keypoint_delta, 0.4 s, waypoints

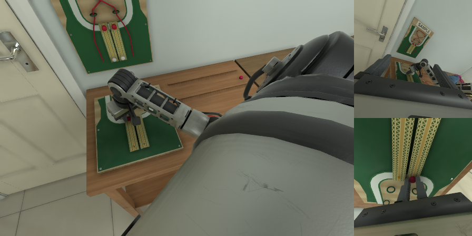R -185 508 404, -19 96 21, -73 0 -68, 16. L -339 194 74, 9 7 99, 94 -32 -6, 110. Base. Head -52 52. Camera 1341, 0 79 62, 100 0 0

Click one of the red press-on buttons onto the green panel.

R499498500509500508491500492 L500500500 B500500500 E500500
